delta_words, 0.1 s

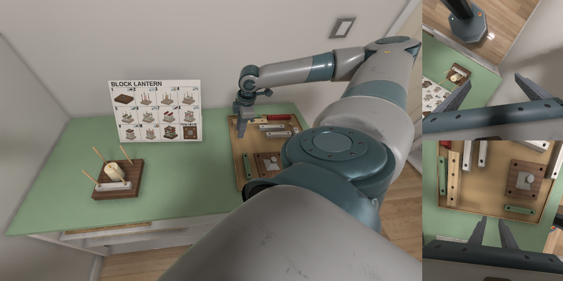R 128 577 526, -1 100 -1, 8 -1 -100, 35. L -566 245 67, 0 100 0, -70 0 -72, 128. Base. Head -46 50. Camera 1486, 0 77 64, 100 0 0

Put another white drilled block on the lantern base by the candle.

R right 69 down 20 away 27 tipright 1 L tipaway 0 B500500500 E500500
